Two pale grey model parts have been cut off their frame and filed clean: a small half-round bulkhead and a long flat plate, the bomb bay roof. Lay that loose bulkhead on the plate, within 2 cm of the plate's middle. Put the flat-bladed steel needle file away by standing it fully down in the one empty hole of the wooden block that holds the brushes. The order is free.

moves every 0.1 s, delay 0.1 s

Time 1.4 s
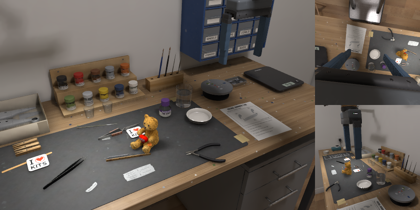C531 R561575448500600500412500453128e628500366

hold
R497501498500501500500
R493503495500502500500
R484506489500504500500
R475509483500507500500
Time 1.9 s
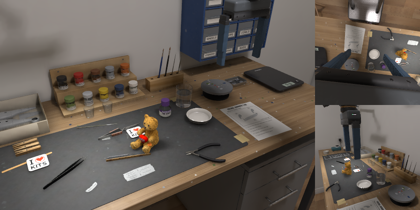C531 R557576446500600500410500456128e627500366

R467513477500510500500
R461516473500512500460
R458517471500512500460
R458517472500512501460
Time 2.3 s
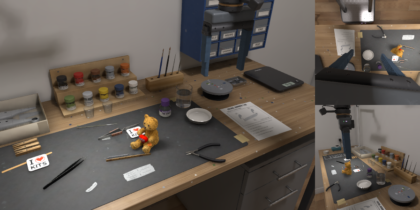C531 R543582436501600500405501470097e624500367

R458518472500512501460
R457518471499512501460
R457519471499512501460
R458518472500512501460
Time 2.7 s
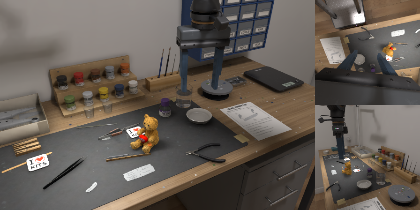C531 R523591422501600500401501490057e613502371

R457518472500512501471
R457519471500512501500
R458519472500512501500
R458519472499512501500
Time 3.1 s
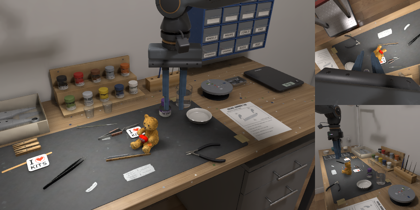C531 R504599410501600501400501508028e600506372

R458519473499512501500
R458519473500512501500
R458519472500511501500
R457520472500511501500
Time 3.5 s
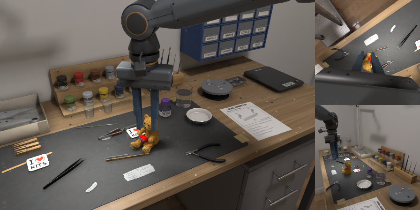C531 R488606400501600501403501524028e589510372

R458521473500512501500
R458522473499512501500
R461524475499511501500
R462527476500510501500
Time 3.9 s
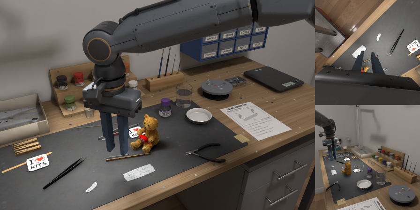C531 R468617387501600500409501542028e569522370

R467529478500509501500
R473529483500507501500
R482524489500505501500
R490518494
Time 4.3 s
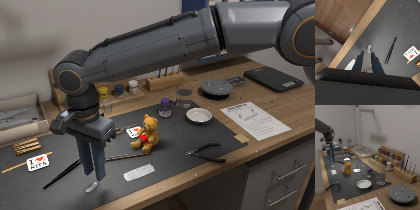C531 R457628380501600500414500551028e559530368

R495509497499501501500
hold
hold
hold
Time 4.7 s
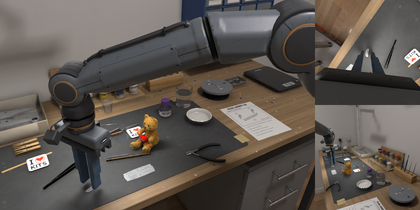C531 R455632378500600500415500553028e556533368

hold
R501500500
R501502500
R500503500
R500504499501500500500
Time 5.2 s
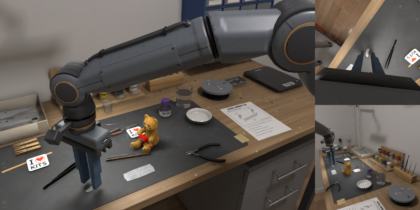C531 R455632378500600500415500553028e556533368

R500504499
R500504499
R501505500
R501504499
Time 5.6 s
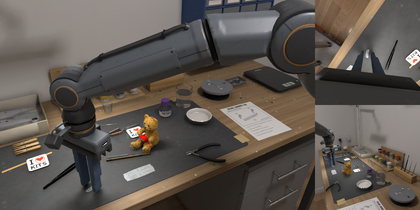C531 R455634378500600500415500553028e556533368

R500504500
R500504500
R500505500
R500500500
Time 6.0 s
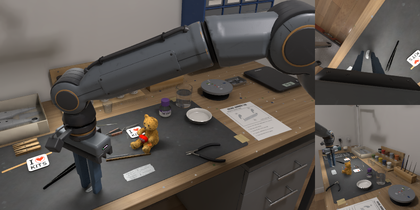C531 R455635378500600500415500553028e556533368

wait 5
R500500500500500500495
hold
hold
hold
hold
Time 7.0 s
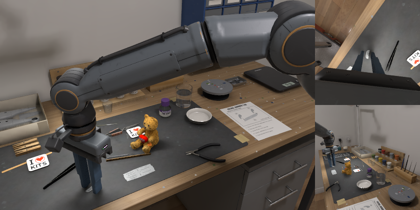C531 R455635378500600500415500553026e556534368

R500500500500500500495
hold
R501500500500500500495
hold
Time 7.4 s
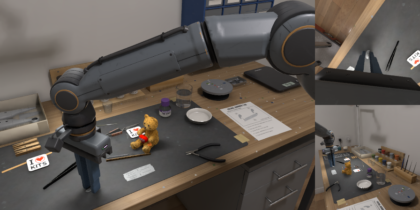C531 R455635378500600500415500553012e556534368

R500500500500500500496
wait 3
R500500500500500500497
hold
hold
R503495501500501500500
